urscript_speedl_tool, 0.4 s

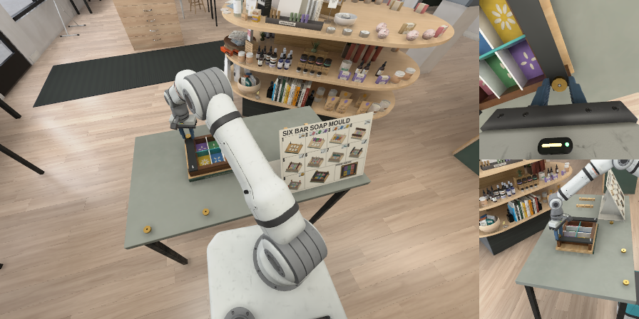R -257 651 632, 0 100 0, -100 0 3, 34. Base. Camera 1563, 0 80 60, 100 0 0

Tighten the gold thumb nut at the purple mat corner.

speedl(in_tool([0.000, 0.000, 0.001, 0.00, 0.00, 0.53]), a=5)
rq_move(221)
set_base([0.000, 0.000, 0.000])
